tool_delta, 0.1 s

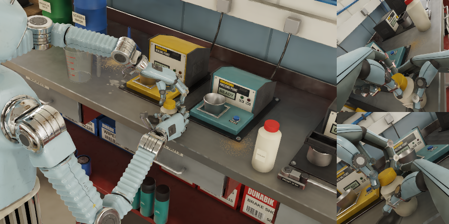R 42 898 1295, -48 30 82, 86 -3 51, 54, tips 16 56 129, 25 126 128, 6 128 127, -11 130 123, -28 125 107. L 52 844 1296, 0 100 1, -100 0 -6, 36, tips 19 -63 127, 26 -117 128, 6 -114 127, -9 -62 65, -20 -61 57. Camera 950, 3 57 82, 100 -6 0

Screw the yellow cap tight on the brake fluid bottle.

R500500500501500500485t500514499i499487499m501492499r501496501l501499500 L501500501500500523484t498484497i499514498m501510498r499500497l500500498
